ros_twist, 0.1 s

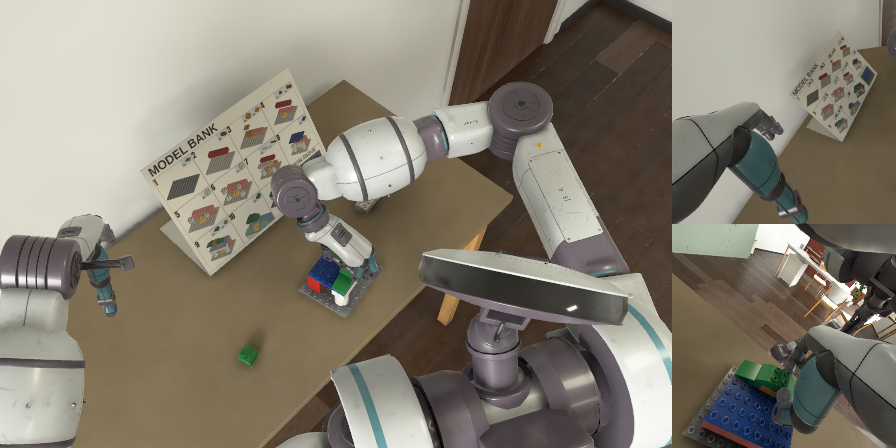R 506 111 99, 0 0 -100, -77 -64 0, 13, tips 24 34 133, 26 81 135, 9 55 79. L 498 552 332, 0 1 -100, -100 0 0, 119, tips 22 14 152, 30 -130 154, 6 -130 154. Base. Camera -93 308 1240, 53 -15 -84, -28 -96 0

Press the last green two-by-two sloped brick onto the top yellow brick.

right_twist: {linear: {x: 0.002, y: -0.002, z: -0.010}, angular: {x: 0.00, y: 0.00, z: 0.00}}
right_gripper: {position: 0.000}
right_thumb: {thumb_x: 0.000, thumb_y: 0.000, thumb_z: 0.000}
right_index: {index_x: 0.000, index_y: 0.000, index_z: 0.000}
right_middle: {middle_x: 0.000, middle_y: 0.000, middle_z: 0.000}
left_twist: {linear: {x: 0.000, y: 0.000, z: 0.000}, angular: {x: 0.00, y: 0.00, z: 0.00}}
left_gripper: {position: 0.119}
left_thumb: {thumb_x: 0.000, thumb_y: 0.000, thumb_z: 0.000}
left_index: {index_x: 0.000, index_y: 0.000, index_z: 0.000}
left_middle: {middle_x: 0.000, middle_y: 0.000, middle_z: 0.000}
cmd_vel: {linear: {x: 0.000, y: 0.000}, angular: {z: 0.00}}
